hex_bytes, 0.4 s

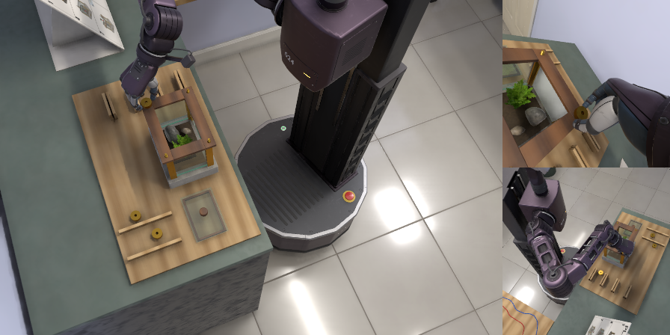R -216 1028 632, 0 100 0, -70 0 -71, 15, tips 14 19 105, 13 57 106, 6 37 58, -8 34 53, -18 34 48. Base. Camera 2066, 2 91 42, 100 -2 0

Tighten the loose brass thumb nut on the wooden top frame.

800800800800800800ED17328738028AF79E801800800800800800800800800800800800800
